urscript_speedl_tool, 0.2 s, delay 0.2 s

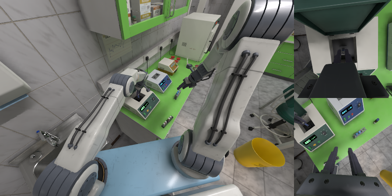R 251 498 522, -18 90 39, 96 8 26, 34. L -81 656 606, -21 97 15, 57 0 82, 12. Camera 1634, 0 76 65, 100 0 0

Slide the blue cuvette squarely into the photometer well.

speedl(in_tool([0.000, 0.000, 0.000, 0.00, 0.00, 0.00]), a=5) # right
rq_move(147) # right
speedl(in_tool([-0.006, -0.001, 0.026, 0.00, 0.00, 0.00]), a=5) # left
rq_move(227) # left
